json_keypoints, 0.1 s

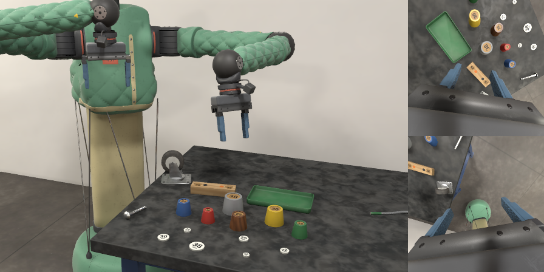R 724 -123 338, 0 0 -100, 0 -100 0, 110. L 927 213 204, 26 4 -97, 10 -99 -1, 65. Camera 2072 -275 609, -90 31 -31, 32 95 1
{"right": {"points": [723.9, -122.7, 457.6, 723.7, -58.0, 337.5, 723.6, -188.0, 337.8]}, "left": {"points": [896.0, 209.1, 320.1, 930.8, 171.0, 203.7, 922.3, 255.7, 204.6]}}

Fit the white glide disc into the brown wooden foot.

{"right": {"points": [723.8, -123.0, 457.6, 723.7, -58.1, 337.5, 723.6, -188.1, 337.7]}, "left": {"points": [942.5, 194.7, 304.4, 983.0, 159.9, 189.8, 973.6, 239.4, 190.3]}}
